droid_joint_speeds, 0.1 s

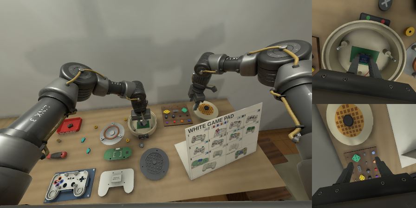R joints 98 20 -123 73 -63 14 49, 637 -258 134, 0 0 -100, -99 -11 0, 64. L joints 87 3 -125 75 -54 5 -9, 568 65 35, 0 0 -100, -10 99 0, 27. Torso joints 802. Base. Camera 156 -28 699, 65 1 -76, -1 -100 -2

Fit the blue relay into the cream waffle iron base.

[0.00, -0.01, 0.00, -0.02, 0.00, 0.01, -0.01, 0.42, -0.02, -0.01, -0.01, -0.04, 0.01, 0.00, -0.02, 0.66, 0.000, 0.000, 0.000, 0.00]
